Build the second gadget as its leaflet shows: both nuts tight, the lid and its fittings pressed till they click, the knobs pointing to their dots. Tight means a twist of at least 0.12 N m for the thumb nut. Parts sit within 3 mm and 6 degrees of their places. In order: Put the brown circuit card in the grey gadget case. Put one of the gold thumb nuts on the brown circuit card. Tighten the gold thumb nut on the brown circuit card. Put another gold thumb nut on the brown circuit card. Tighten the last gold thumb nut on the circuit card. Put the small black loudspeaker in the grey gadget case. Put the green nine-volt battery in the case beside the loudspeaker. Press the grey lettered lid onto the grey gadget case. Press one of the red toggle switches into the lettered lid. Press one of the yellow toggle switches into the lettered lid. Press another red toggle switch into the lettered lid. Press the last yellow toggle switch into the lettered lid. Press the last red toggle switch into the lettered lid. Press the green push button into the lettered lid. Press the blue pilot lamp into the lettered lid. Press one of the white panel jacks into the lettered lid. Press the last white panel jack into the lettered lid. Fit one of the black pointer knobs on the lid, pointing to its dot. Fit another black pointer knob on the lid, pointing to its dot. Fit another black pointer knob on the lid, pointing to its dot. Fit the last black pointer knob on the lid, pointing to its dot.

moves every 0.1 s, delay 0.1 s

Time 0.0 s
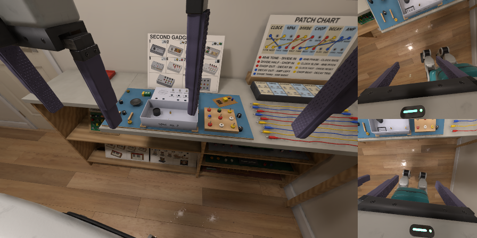C544 R522533282500600500595500470128e588495262 L455544295500600500595500470128e387486265

hold
R509502497500504500500e510496491
R524505492500510500500e525491477
R537508488500515500500e535489464
R544510485500517500500e539491456
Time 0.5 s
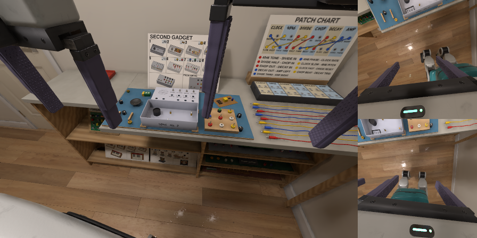C544 R531535279500600500590500457128e598492253 L455544295500600500595500470128e387486265

R547510484500519500500e539500458
R548510484499519500500e537510464
R548510485499519500500e534516466
R547510485500520499500e530518465
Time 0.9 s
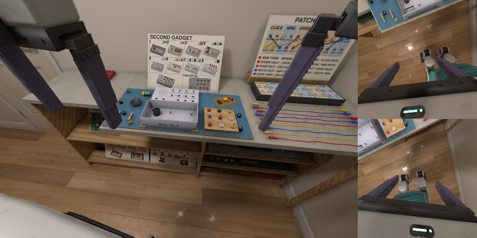C544 R550540273499600500577501436128e611493239 L455544295500600500595500470128e387486265

R547510485500520499500e527520464
R547510485499519500500e525522464
R548510484499519500500e522525464
R548511484500519499500e518526464
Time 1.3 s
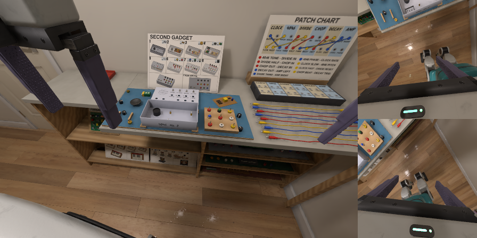C544 R573545265499600500551501414128e626506218 L455544295500600500595500470128e387486265

R547511485499519499500e514525465
R547510485499519499500e511525466
R546509486500518499500e506519466
R542509487500517499500e502511464
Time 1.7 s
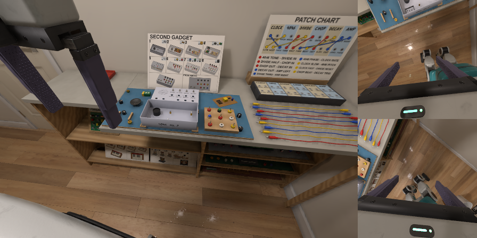C544 R594550258499600500524500403128e631516202 L455544295500600500595500470128e387486265

R538508488500516499500e499507468
R533507490500513499500e497504474
R526505492499510499500e498504482
R514502496e499501492
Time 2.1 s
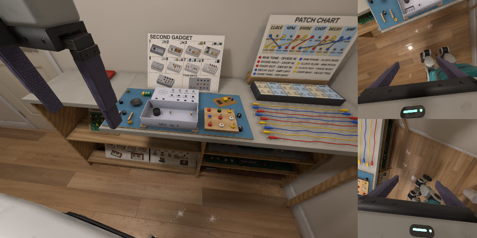C544 R607553254499600500506500400128e631519192 L455544295500600500595500470128e387486266

R504500499e499497498
hold
R500499500500500499500
B501500498
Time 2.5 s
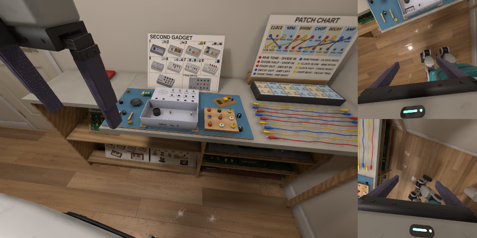C544 R609553253500600500503500400128e630519190 L455544295500600500595500470128e387486265

B507500487
B517500471
R501501501 B526499454
L502501502 B532498443
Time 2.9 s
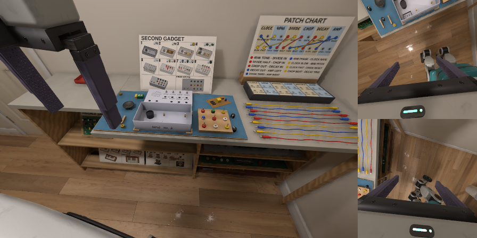C544 R609553253500600500503500400128e631519190 L455544295500600500595500470128e387486266

R501501499 B535498438
B535498439
R500500500 B531498446
B523499459
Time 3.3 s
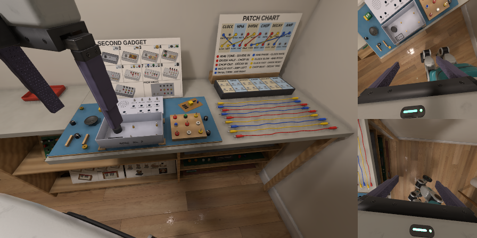C545 R609553253500600500503500400128e630520189 L455544295500600500595500470128e387486265

B513500475
R499499499 B506500494
R499499500 L498499499 B510500515
B521501535
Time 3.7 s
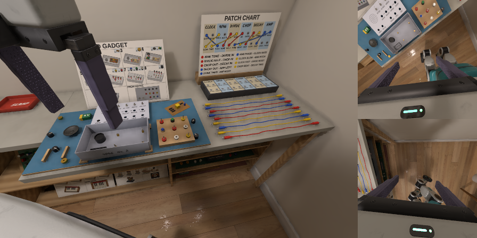C544 R609553253500600500503500400128e630520191 L455544295500600500595500470128e387486266

R500501504 B533501549
L500502502 B540502557
R500500501500500500500 L499501500 B541502558
B536502551
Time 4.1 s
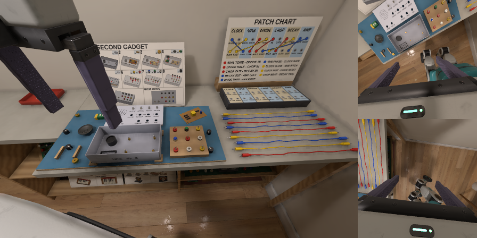C544 R609553254500600500503500400128e629519184 L455544295500600500595500470128e387486266

B527501538
B514500520
L501499498
R500500497 L501499498
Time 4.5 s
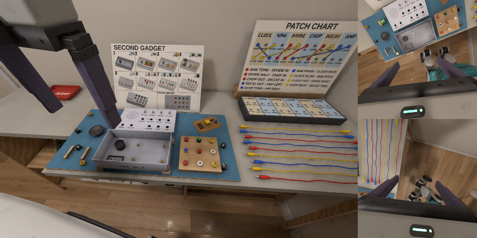C545 R609553254500600499503499400128e630519190 L455544295500600500595500470128e387486265

R500500498
hold
hold
hold
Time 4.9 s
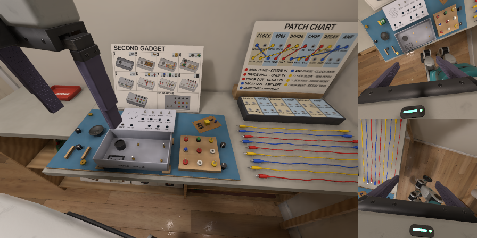C544 R609553253500600500503500400128e630519190 L455544295500600500595500470128e387486265

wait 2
L499499501500499499500
L497498503500497498500
L496498505499496496500
L494497506499494494500e490510496
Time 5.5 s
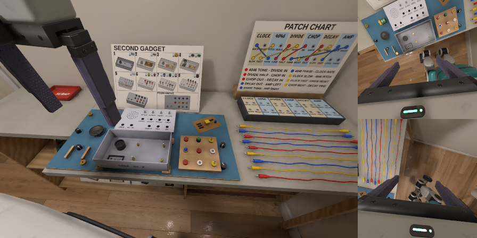C544 R609553253500600500503500400128e630519190 L454544296503600499596497474128e385488265

L492496508499493493500e487513493
L491496509498492491500e486517495
L490497510497491490500e484521496
L489497512496490489500e483524496
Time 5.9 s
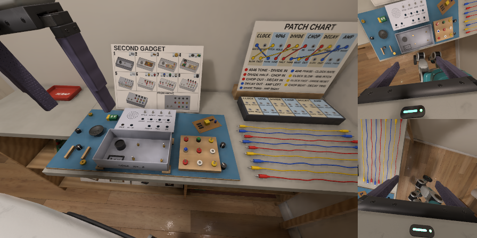C544 R609553253500600500503500400128e630519190 L451542300515599498598485484128e380494263

L488499512495489488500e483528497
L488501513494489487500e483533498
L488503514493490485500e485537501
L490506514492491485500e486540502
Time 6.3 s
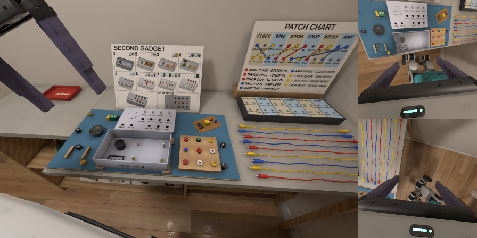C544 R609553253500600500503500400128e630519190 L445542306539592493592462504128e371511262

L493510514491492485500e490542506
L498513514490493484500e494545510
L503516514488495484500e498545515
L509518513487498485500e503545519
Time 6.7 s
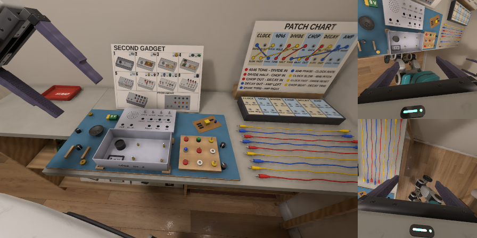C544 R609553253500600500503500400128e630519190 L444547312561577484579442521128e368531267

L516520512486500487500e509543523
L523520511486503488500e516542528
L531519509486506489500e523540533
L538520507486507491500e529535536
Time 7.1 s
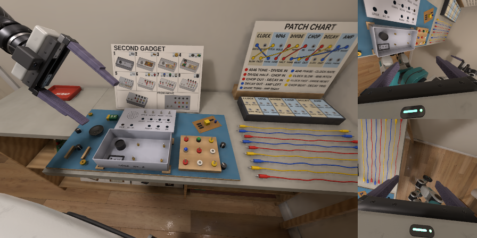C544 R609553253500600500503500400128e630519190 L454556317574559466568434532128e375550279

L545519507487508494500e534529537
L550517507489509498500e539522538
L553517508491508501500e544515538
L556520512492506505500e547506537
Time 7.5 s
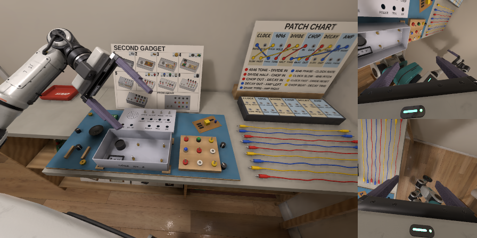C544 R609553253500600500503500400128e630519190 L472563320571548448569436535128e388559292

L558523516494503510500e549499534
L558524517498501513500e551493531
L556524515501500515500e551487527
L552523513504499517500e550482523
